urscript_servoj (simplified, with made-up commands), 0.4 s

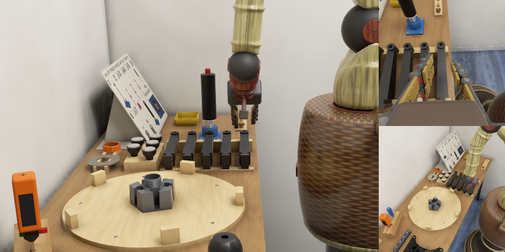R joints -11 4 49 121 96 -46 -8, 368 -134 139, 13 -70 -70, -98 -18 0, 37. Torso joints 247. Base. Camera 87 1429 582, 27 -92 -28, -96 -27 -4
servoj([-0.1933, 0.0742, 0.8511, 2.1128, 1.6815, -0.7980, -0.1448])
rq_move(184)
set_torso([0.247])
set_base([0.000, 0.000, 0.0000])

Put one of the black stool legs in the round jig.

servoj([-0.2047, 0.1698, 0.8907, 2.0533, 1.6240, -0.7864, -0.0340])
set_base([0.000, 0.000, 0.0001])
